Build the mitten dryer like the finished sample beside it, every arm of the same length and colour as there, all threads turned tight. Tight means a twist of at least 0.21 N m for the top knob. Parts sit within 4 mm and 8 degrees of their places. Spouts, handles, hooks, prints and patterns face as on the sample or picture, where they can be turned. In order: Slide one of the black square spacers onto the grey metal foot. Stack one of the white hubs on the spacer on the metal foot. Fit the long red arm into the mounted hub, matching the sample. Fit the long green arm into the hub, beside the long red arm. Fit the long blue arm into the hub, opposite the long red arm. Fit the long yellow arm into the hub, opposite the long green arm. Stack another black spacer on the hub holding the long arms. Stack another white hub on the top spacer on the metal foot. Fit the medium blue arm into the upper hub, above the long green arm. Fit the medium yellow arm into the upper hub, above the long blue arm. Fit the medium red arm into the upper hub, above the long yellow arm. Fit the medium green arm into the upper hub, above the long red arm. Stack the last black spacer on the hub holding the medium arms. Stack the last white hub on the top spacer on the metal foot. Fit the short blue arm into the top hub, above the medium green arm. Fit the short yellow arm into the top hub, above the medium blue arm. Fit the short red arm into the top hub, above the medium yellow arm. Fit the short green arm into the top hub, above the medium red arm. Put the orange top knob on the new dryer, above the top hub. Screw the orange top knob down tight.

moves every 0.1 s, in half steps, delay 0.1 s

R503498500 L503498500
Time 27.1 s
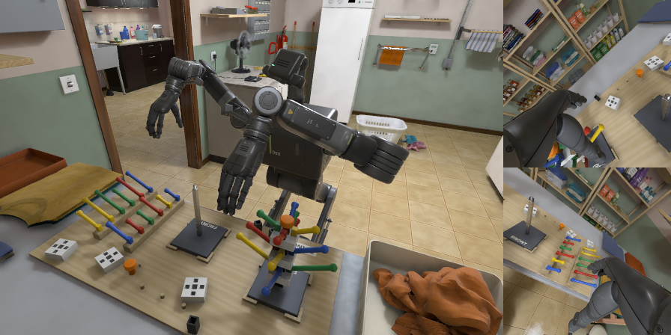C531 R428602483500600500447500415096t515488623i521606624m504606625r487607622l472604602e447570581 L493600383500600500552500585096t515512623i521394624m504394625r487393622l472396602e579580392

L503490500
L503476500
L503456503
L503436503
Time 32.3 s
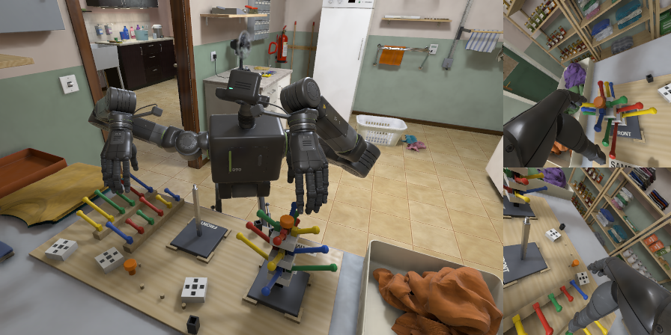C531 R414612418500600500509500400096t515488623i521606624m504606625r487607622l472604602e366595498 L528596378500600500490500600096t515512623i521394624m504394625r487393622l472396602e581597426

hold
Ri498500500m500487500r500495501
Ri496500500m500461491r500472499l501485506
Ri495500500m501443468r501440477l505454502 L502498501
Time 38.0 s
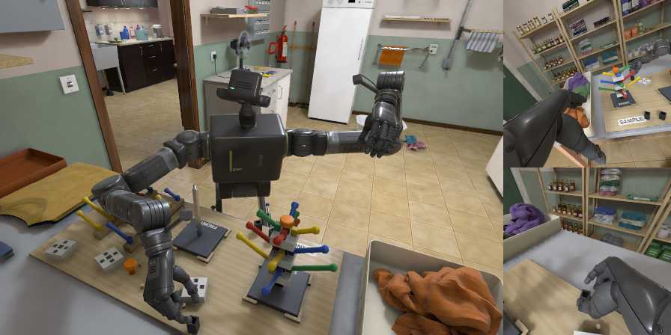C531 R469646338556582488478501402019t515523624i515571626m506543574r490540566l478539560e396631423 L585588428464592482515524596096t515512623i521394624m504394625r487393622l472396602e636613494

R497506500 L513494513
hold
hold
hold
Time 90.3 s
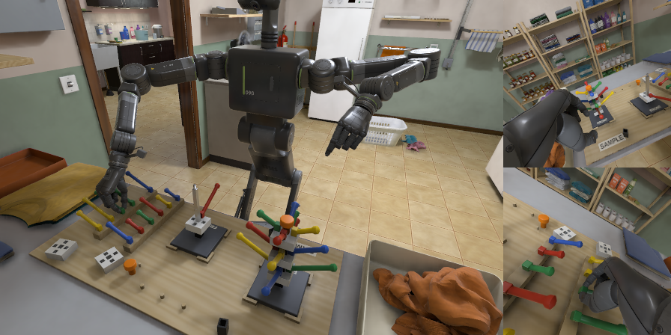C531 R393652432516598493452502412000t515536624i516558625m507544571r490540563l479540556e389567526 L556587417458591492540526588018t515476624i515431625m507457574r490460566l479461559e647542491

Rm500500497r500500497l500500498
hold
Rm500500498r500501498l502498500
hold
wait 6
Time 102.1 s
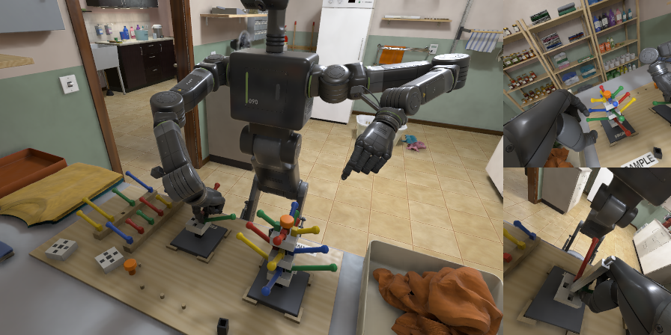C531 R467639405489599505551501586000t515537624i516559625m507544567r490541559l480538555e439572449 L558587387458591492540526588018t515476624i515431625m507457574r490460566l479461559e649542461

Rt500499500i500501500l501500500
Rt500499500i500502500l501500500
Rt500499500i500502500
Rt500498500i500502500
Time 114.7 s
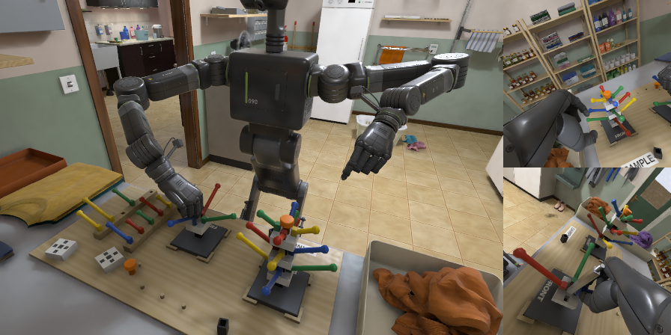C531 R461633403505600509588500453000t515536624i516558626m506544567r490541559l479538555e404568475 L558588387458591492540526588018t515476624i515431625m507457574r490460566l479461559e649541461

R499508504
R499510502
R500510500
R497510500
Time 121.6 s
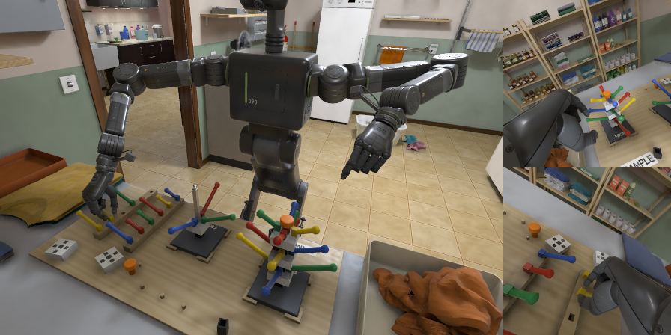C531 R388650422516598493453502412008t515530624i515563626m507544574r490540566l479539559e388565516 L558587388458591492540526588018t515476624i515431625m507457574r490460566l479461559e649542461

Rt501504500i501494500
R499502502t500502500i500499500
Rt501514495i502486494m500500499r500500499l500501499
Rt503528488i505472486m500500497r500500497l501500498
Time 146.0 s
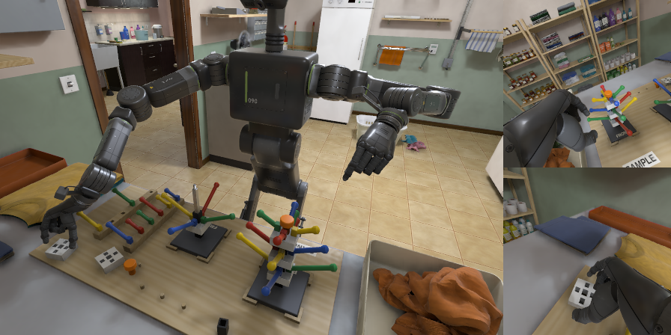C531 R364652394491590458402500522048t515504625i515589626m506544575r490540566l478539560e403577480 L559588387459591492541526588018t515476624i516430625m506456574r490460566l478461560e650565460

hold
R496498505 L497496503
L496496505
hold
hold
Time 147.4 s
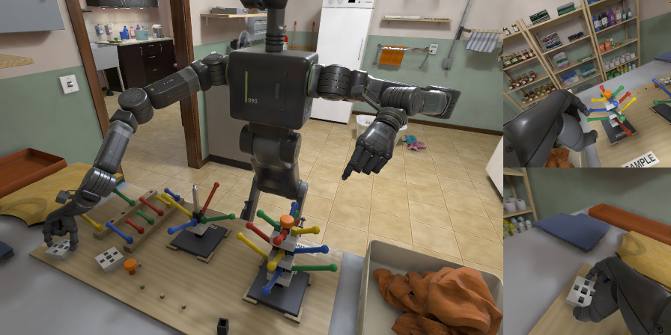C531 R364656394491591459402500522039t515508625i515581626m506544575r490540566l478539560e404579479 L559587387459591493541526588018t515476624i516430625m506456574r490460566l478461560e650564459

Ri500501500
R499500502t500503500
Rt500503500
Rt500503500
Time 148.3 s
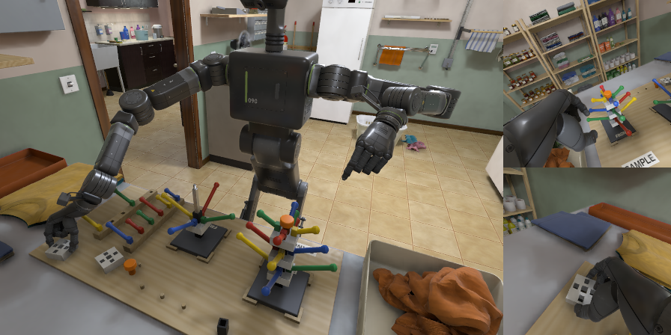C531 R364657395491591459402500522033t515513624i515579625m506544573r490540565l479539559e404580479 L559587387459591493541526588018t515476624i516430625m506456574r490460566l478461560e650564459

Rt504542487i502459485m500500497r500500497l500500498
Rt508540487i491459484m500500497l501500498
R500500503t512539488i492458484m500500497r500500497l501501498
Rt512541487i503459485m500500497r500500497l500501498
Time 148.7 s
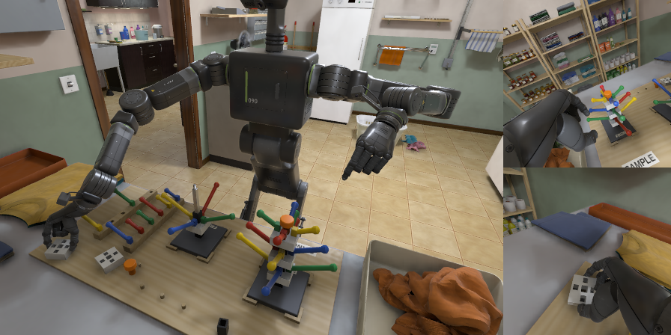C531 R364657395491591459402500522031t511515624i518579626m506544569r491540561l479539556e404580479 L559587387459591493541526588018t515476624i516430625m506456574r490460566l478461560e650564459

hold
Rt505541487m500500497r499501497l500500498
hold
Rt499541487i507460487m500500497l502498501
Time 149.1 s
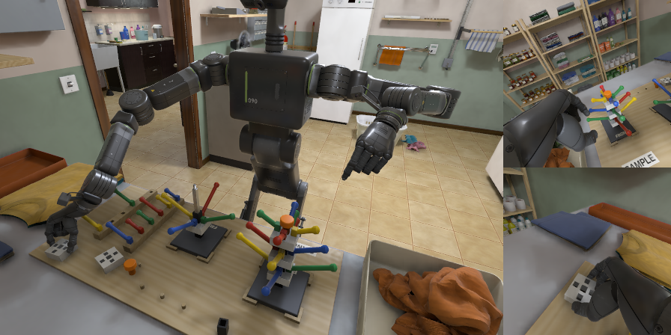C531 R364657395491591459402500522031t521514625i513578625m506544566r490540558l479540553e404580479 L559587387459591493541526588018t515476624i516430625m506456574r490460566l478461560e650564459

hold
Rm500500499
hold
hold
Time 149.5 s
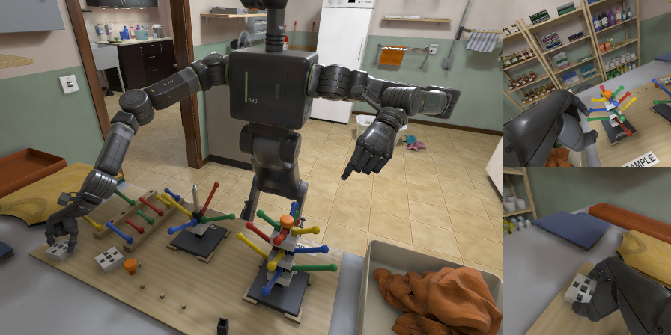C531 R364657395491591459402500522031t520514625i513578625m506544563r490541557l480538554e404580479 L559587387459591493541526588018t515476624i516430625m506456574r490460566l478461560e650564459

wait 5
R499492502
R499484502
R502470501
R507460504500496500500
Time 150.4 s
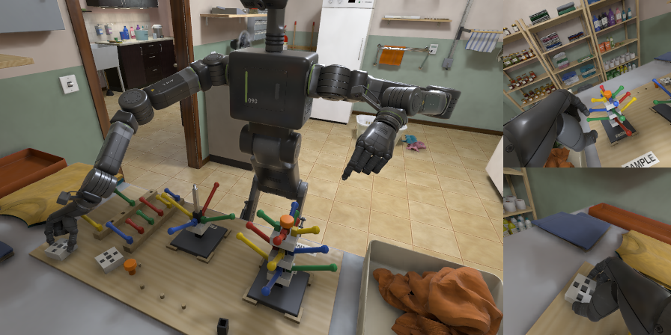C531 R364656395491591459402500522031t520514625i513578625m506544563r490541557l480538554e404579479 L559587387459591493541526588018t515476624i516430625m506456574r490460566l478461560e650564459

R522448505500490500500
R539442506500484500500e470458530
R560436508500476500500
R578432512500468500500
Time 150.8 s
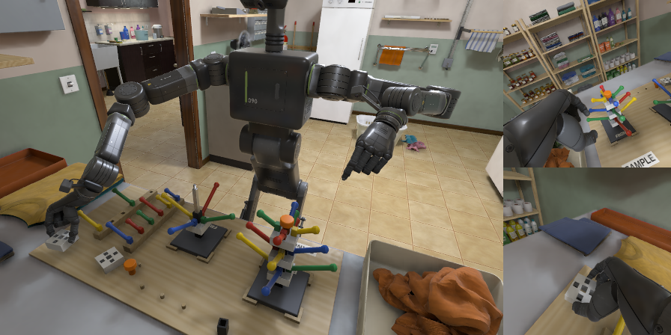C531 R369646395493591458401500516031t520514625i513578625m506544563r490541557l480538554e399573484 L559587387459591493541526588018t515476624i516430625m506456574r490460566l478461560e650565459

R589432514500462500500
R595432514501460498500
R594432512501460498500e483466533
R596432512500460500500e486464530
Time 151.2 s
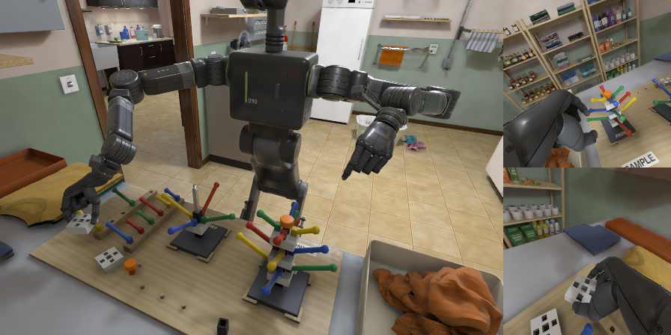C531 R386633398503591458400500491031t520514625i513578625m506544563r490541557l480538554e393565493 L559587387459591493541526588018t515476624i516430625m506456574r490460566l478461560e650565459

R596432512500460500500e491466521
R596434512501460498500e492468519
R595430511501460498500e495468512
R595434511501460498500e495472512
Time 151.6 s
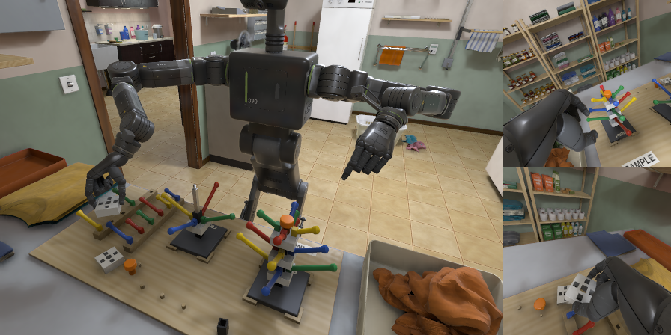C531 R407619400515591461407500464031t520514625i513578625m506544563r490541557l480538554e391558498 L559587387459591493541526588018t515476624i516430625m506456574r490460566l478461560e650565459

R595432511498460499500e497472503
R595432511498460499500e500470503
R596442512501460498500e505474491
R602452512501458498500e506474487
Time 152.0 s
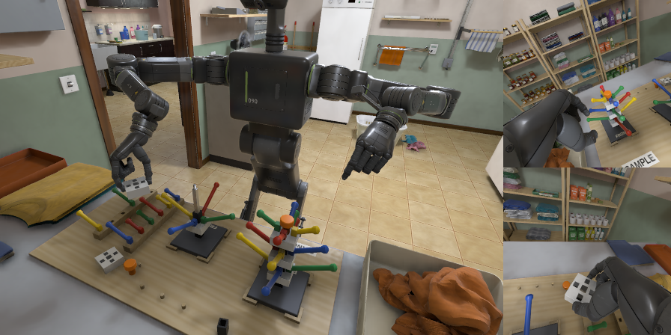C531 R427605403525591466420500440031t520514625i513578625m506544563r490541557l480538554e391552500 L559587387459591493541526588018t515476624i516430625m506456574r490460566l478461560e650565459

R605466511500458500500
R606482513500456500500
R598494511500460497500
R580508509501466498500
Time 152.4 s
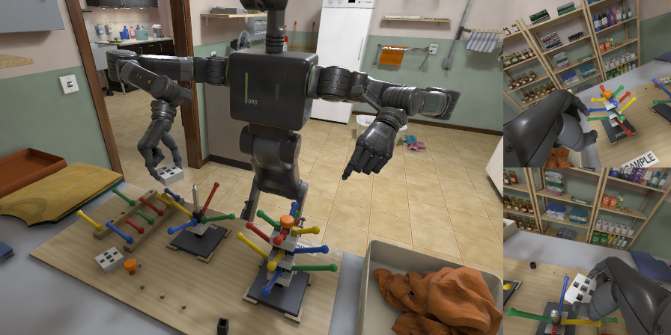C531 R449598406533591476442500419031t520514625i513578625m506544563r490541557l480538554e392548495 L559587387459591493541526588018t515476624i516430625m506456574r490460566l478461560e650565459

R555516506500476500500
R533520504498486499500
R513518503500494497500e504504493
R502512501
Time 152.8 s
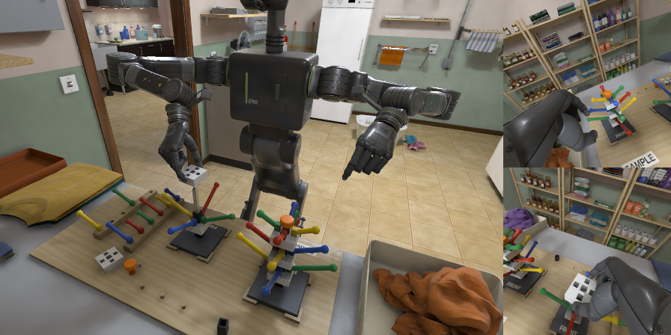C531 R462601407538591483458500409031t520514625i513578625m506544563r490541557l480538554e394550490 L559587387459591493541526588018t515476624i516430625m506456574r490460566l478461560e650565459

hold
R496502502500500500500
hold
hold
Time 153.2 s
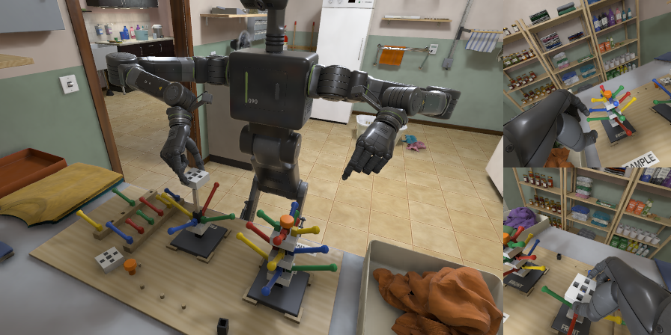C531 R462603407538591483459501409031t520514625i513578625m506544563r490541557l480538554e394550490 L559587387459591493541526588018t515476624i516430625m506456574r490460566l478461560e650565459

hold
hold
hold
R497500500
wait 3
R497500500500498500500
R496502502499494502500
R495504503496488502500
R495508503494486501500
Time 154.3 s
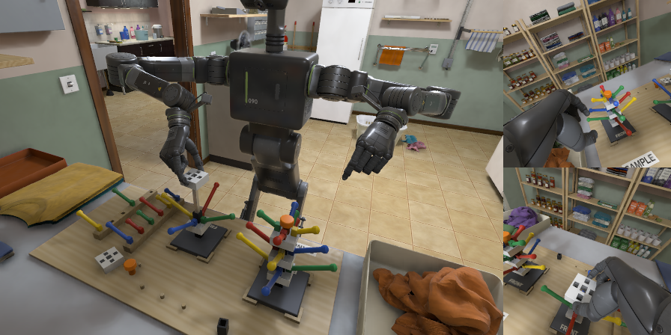C531 R462603407538591484461500408031t520514625i513578625m506544563r490541557l480538554e394550490 L559587387459591493541526588018t515476624i516430625m506456574r490460566l478461560e650565459

R495512503494488501500
R495516503497490500500
R496520502
R497522500
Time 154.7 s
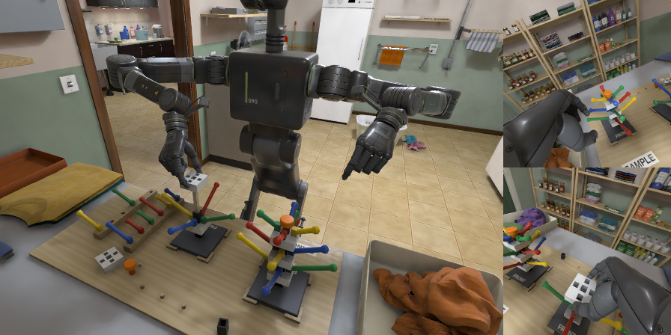C531 R461606408539591484469497405031t520514625i513578625m506544563r490541557l480538554e393552493 L559587387459591493541526588018t515476624i516430625m506456574r490460566l478461560e650565459

R498526499
R500532500
R499546502
R497556500e504532495
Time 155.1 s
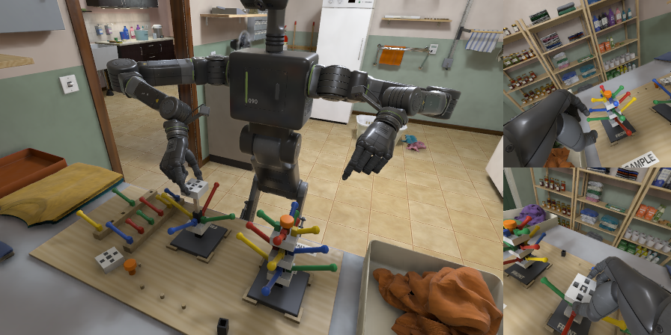C531 R461613408539591484469497405031t520514625i513578625m506544563r490541557l480538554e393556493 L559587387459591493541526588018t515476624i516430625m506456574r490460566l478461560e650565459

R497562500e504534495
R497558500e505530494
R499550502
R499534502
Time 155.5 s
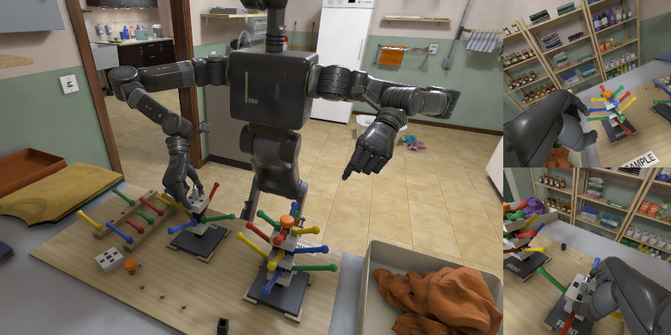C531 R461625408539591485469497405031t520514625i514578625m506544563r490541557l480538554e394563492 L559587387459591493541526588018t515476624i516430625m506456574r490460566l478461560e650565459

R497520500
R497510500
hold
hold
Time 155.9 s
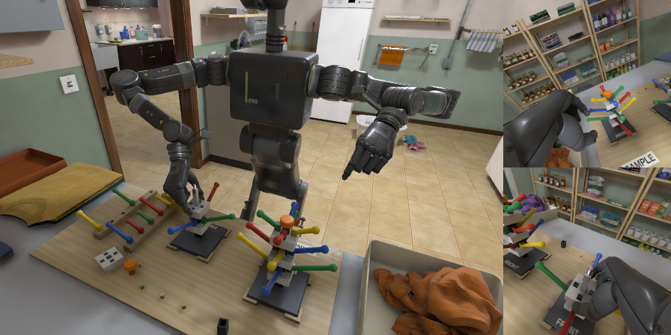C531 R461629408539591484469497405031t520514625i514578625m506544563r490541557l480538554e394566492 L559587387459591493541526588018t515476624i516430625m506456574r490460566l478461560e650565459

R499500502
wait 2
R497500500t500522496i503479496l500500501
Rt500501500i500499500l500500501
Rt500499500i500501500l501500500
Rt500499500i500502500l501500500
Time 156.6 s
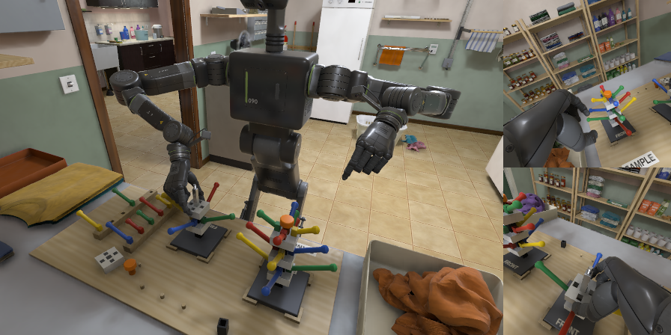C531 R461629408539591484469497405034t520513625i513579625m506544563r490541557l479538554e394566492 L559587387459591493541526588018t515476624i516430625m506456574r490460566l478461560e650565459

Rt500499500i500502500
R499498502t500498500i500502500
R497494500t498492499i501508500m500500504r500500502l500500502
R496488502t496492499m500500506r500499506
R492478504t495495499i501504500m500500506l500501504
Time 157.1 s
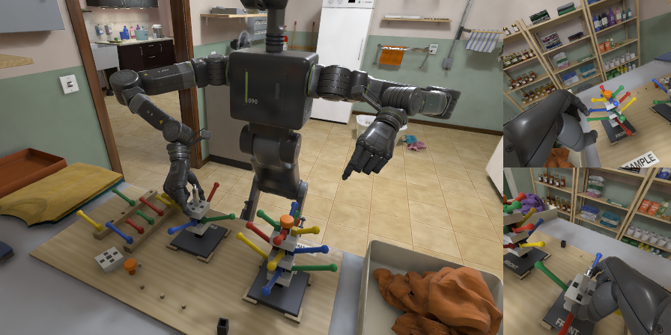C531 R461629408539591484469497405042t520508624i514585625m506544565r490541558l479538555e394566492 L559587387459591493541526588018t515476624i516430625m506456574r490460566l478461560e650565459

R485470506t497500500m500500506r500500503
R478464508m500500505r500500502l500501503
R475464508r500500502l500500502
R478468508t499501500m500500502
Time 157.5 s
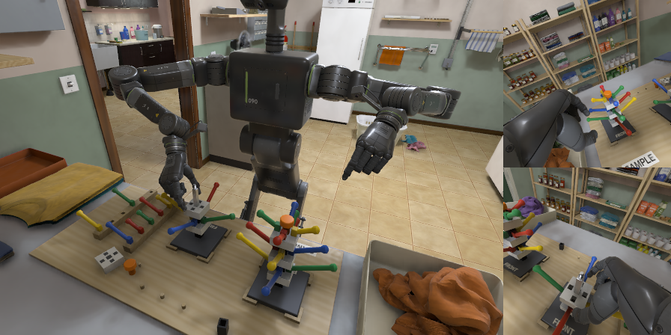C531 R458623409539591484469497405045t516505624i514587625m506543573r490540563l479539559e393563494 L559587387459591493541526588018t515476624i516430625m506456574r490460566l478461560e650565459

R482478506r500500502
hold
hold
hold
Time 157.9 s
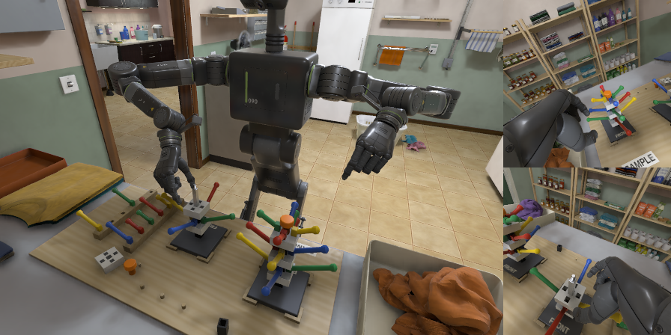C531 R455619410539591484469497405044t515506624i514587625m506543574r490540566l479539560e391560498 L559587387459591493541526588018t515476624i516430625m506456574r490460566l478461560e650565459

hold
R489500494500502503500t500503500i501496500
R477502487502502504500t500509500i501491500e501492496
R459506474502504507500t500513500i500487500e502486491
R441512462505508509500t500512500i500487500e504486485
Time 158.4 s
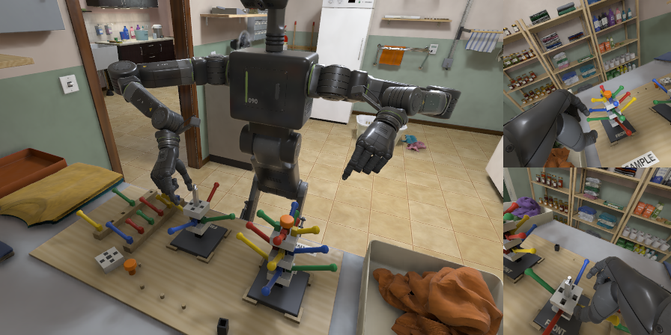C531 R452620408537592485468497405036t515511624i515581625m506543574r490540566l479539560e391559497 L559587387459591493541526588018t515476624i516430625m506456574r490460566l478461560e650565459

R425520456507510511500t500510500i500489500e508488478
R416522454507510514500t500508500i500496500
R411534466509512515500t500497500
R413538480507512514500t501507499i501490498m500500499r500500499l500500499
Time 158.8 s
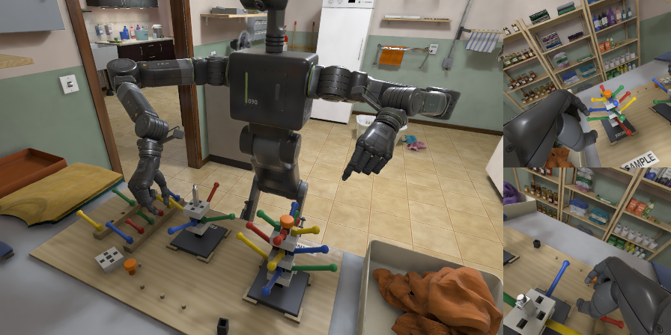C531 R437625399528595487462499407019t515523624i515570625m506543574r490540566l479539560e393557493 L559587387459591493541526588018t515476624i516430625m506456574r490460566l478461560e650565459

R413552493507510514500t500500501i500498500m500500501r500500501l501500500
R413558501507510511500t501507499i501494499m499500500r500501500
R425560506505508509500t501520494i502483494m500500498r500501498l500501498e501516498
R439558504504506508500t500501500i500502501m500501500r500500501l500500501
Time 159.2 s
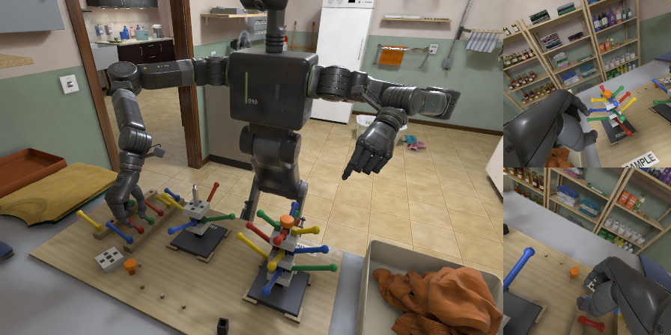C531 R419635397519598490455500410013t516526624i516565624m506543574r490540566l479539559e393559493 L559587387459591493541526588018t515476624i516430625m506456574r490460566l478461560e650565459

R462550502503504505500i499507502m500500501r500500501l500500501
R477540502502504504500t499489503 L500500500
R492526501
R497516500
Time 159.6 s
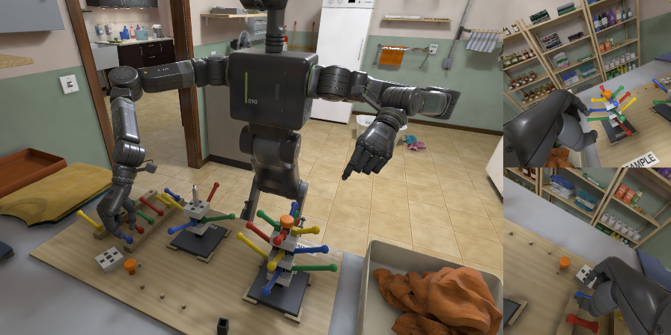C531 R412645398515598492453500412014t515526624i515568625m506543574r490540566l479539560e394563492 L559587387459591493541526588018t515476624i516430625m506456574r490460566l478461560e650565459

R502508501
hold
hold
hold
hold
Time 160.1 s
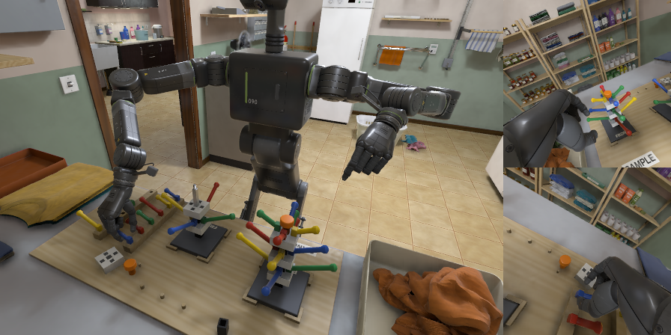C531 R412647398515598492453500412015t515525624i515568625m506543574r490540566l479539560e394565491 L559587387459591493541526588018t515476624i516430625m506456574r490460566l478461560e650565459

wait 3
R499502502t500505500i500495500
R500508503501500498500
R500516503t500505500i500495500
R500520503501502498500t500504500i500495500
R499518504501502498500t500504500i500495500
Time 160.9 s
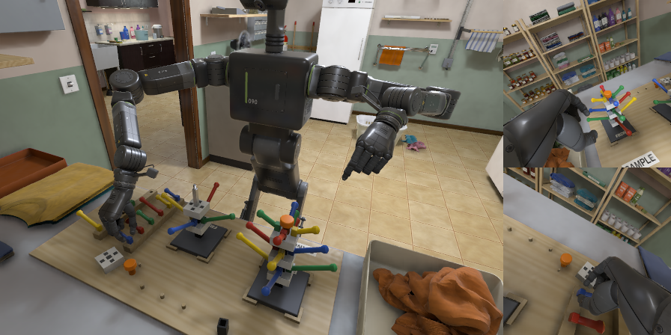C531 R412649398516598492453501412008t515530624i516563626m506543574r490540566l479539560e394566491 L559587387459591493541526588018t515476624i516430625m506456574r490460566l478461560e650565459

R497512503t500504500i500494500
Rt500504500i501494500
Rt500506498i501493498l500500499
Rt502521492i504479491m500500497r500500497l500500498
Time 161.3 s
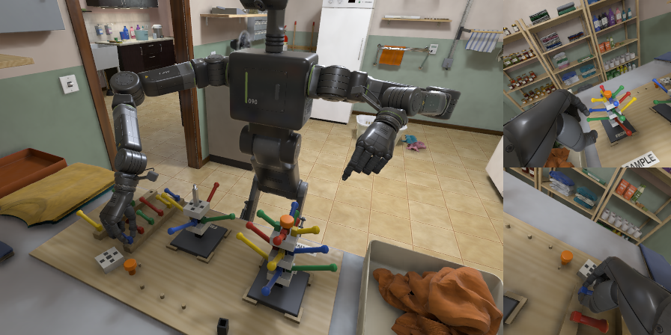C531 R412652398516598492452501412003t515533625i516559626m506543574r490540566l479539560e395567491 L559587387459591493541526588018t515476624i516430625m506456574r490460566l478461560e650565459

Rt504534483i507467481l501500497
Rt505537480i508464478m500500497r500500497
Rt505538480i507463477m500500497r500500497l501501497
Ri508463478m500500497r500500497
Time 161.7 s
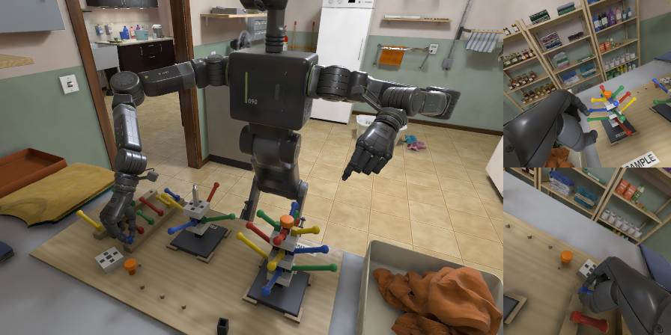C531 R412652398516598493452501412000t515535624i516557625m506543571r490540563l479539557e395567491 L559587387459591493541526588018t515476624i516430625m506456574r490460566l478461560e650565459

Rm500500497r500500497l500500498
Rm500500497r500500497l500500498
Rl501498499
hold
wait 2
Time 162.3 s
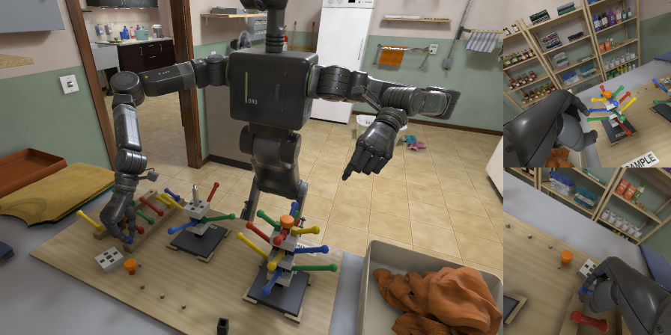C531 R412652398516598493452501412000t515535624i516557625m506544567r490540559l480538554e395567491 L559587387459591493541526588018t515476624i516430625m506456574r490460566l478461560e650565459

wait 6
R500494503
R500486503
R499474502
R502464501500498500500
R510452500500490500500e496468502
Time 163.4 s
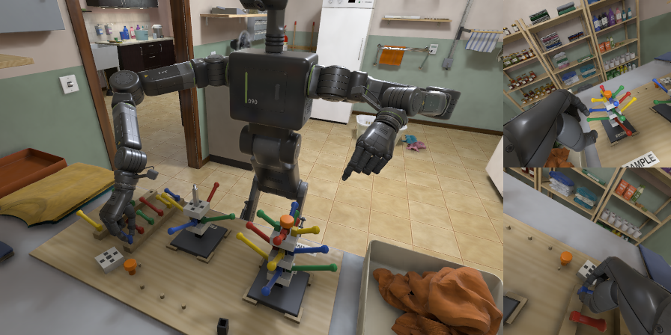C531 R412649398516598493452501412000t515535624i516557625m506544567r490540559l480538554e394566491 L559587387459591493541526588018t515476624i516430625m506456574r490460566l478461560e650565459

R523444501500478500500e496458502
R540440499500460500500
R557442500502442501500
R568442499500430503500
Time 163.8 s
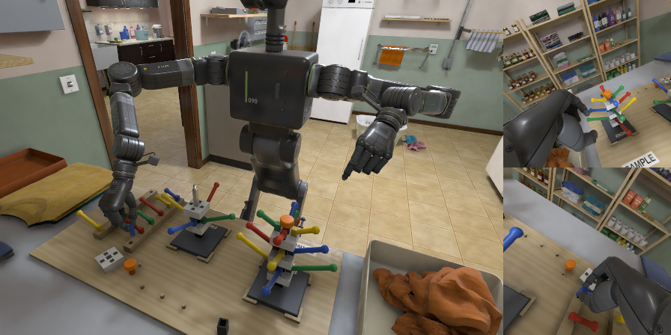C531 R416639399517598495466501406000t515535624i516557625m506544567r490540559l480538554e393559492 L559587387459591493541526588018t515476624i516430625m506456574r490460566l478461560e650564459

R574442499499426502500
R577444498499424502500
R578442497499422502500
R582440498499418502500
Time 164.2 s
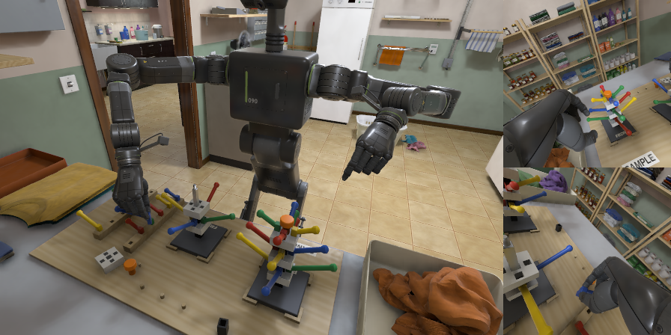C531 R431628399516599503515501401000t515535624i516557625m506544567r490540559l480538554e394552490 L559587387459591493541526588018t515476624i516430625m506456574r490460566l478461560e650564459

R584440499498416499500
R581442499498416499500
R575448500497416500500e540504432
R567456498497416500500e550498427
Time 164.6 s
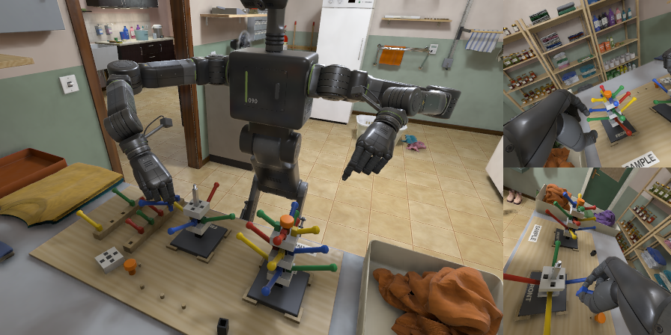C531 R448616398511599511568500426000t515535624i516557625m506544567r490540559l480538554e399556481 L559587387459591493541526588018t515476624i516430625m506456574r490460566l478461560e650564459

R557468497497416500500
R545480499500418500500
R536496501500416500500
R530502501500416500500e581506430
